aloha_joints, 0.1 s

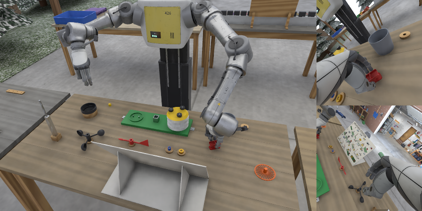R joints 51 62 -38 123 65 -76 35, 626 -216 322, -1 0 -100, 86 50 0, 33, tips 15 26 134, 25 75 135, 7 75 135, -11 44 71. L joints 69 50 -94 57 128 -86 -138, 597 398 37, 0 0 -100, 86 51 0, 34, tips 15 -26 134, 26 -75 135, 7 -76 135, -11 -44 71. Torso joints 796. Base. Camera 1404 446 847, -75 -30 -59, -33 94 -7
[1.198, 0.869, -1.649, 1.003, 2.230, -1.507, -2.415, 0.33, 0.015, -0.026, 0.134, 0.026, -0.075, 0.135, 0.007, -0.076, 0.135, -0.011, -0.044, 0.071, 0.887, 1.086, -0.657, 2.154, 1.128, -1.326, 0.611, 0.32, 0.015, 0.026, 0.134, 0.025, 0.075, 0.135, 0.007, 0.075, 0.135, -0.011, 0.044, 0.071, 0.796, 0.000, 0.000, 0.000]

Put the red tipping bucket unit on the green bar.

[1.198, 0.869, -1.649, 1.003, 2.230, -1.507, -2.415, 0.25, 0.015, -0.029, 0.134, 0.026, -0.070, 0.135, 0.007, -0.072, 0.135, -0.011, -0.044, 0.071, 0.887, 1.086, -0.657, 2.154, 1.128, -1.326, 0.611, 0.32, 0.015, 0.026, 0.134, 0.025, 0.075, 0.135, 0.007, 0.075, 0.135, -0.011, 0.044, 0.071, 0.796, 0.000, 0.000, 0.000]
